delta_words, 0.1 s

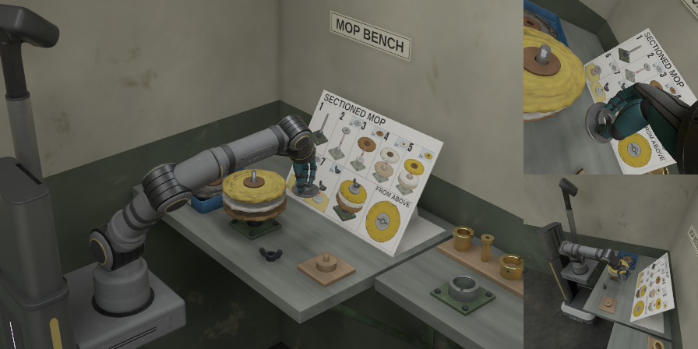R 87 1023 1829, 0 100 0, 38 0 93, 28, tips 13 18 104, 18 57 105, 3 59 105. Base. Camera 1180, -1 48 88, 100 2 0

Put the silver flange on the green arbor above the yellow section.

R left 47 up 27 away 23 tipaway 0 close 14t500515497i499492498m501493498 B500500500
